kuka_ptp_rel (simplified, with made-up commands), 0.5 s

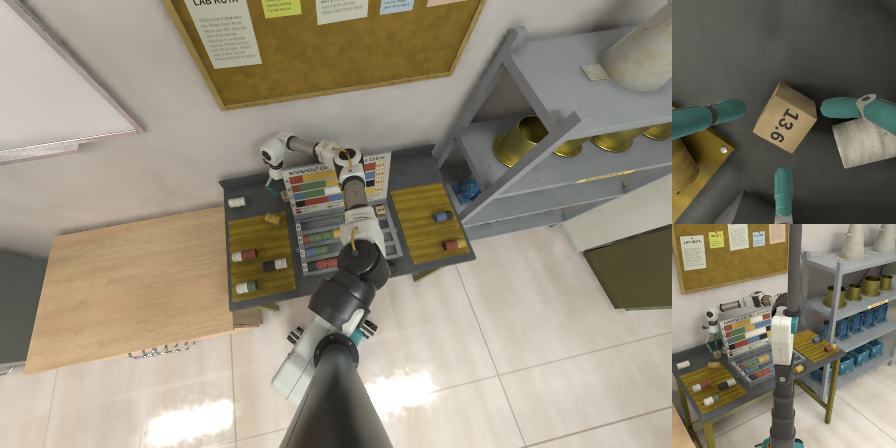R joints 61 55 -77 56 -92 74 -53, 568 -438 56, -5 9 -99, -61 -79 -5, 68, tips 0 -41 199, 35 20 199, -35 20 200. Torso joints 510. Base. Head -57 68. Camera 8 -60 1182, 20 -31 -93, -84 -55 0

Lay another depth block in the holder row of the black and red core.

PTP_REL {A1 -1.16, A2 -1.02, A3 -0.07, A4 -1.56, A5 0.06, A6 -1.37, A7 -0.70}
GRIP(68.9)
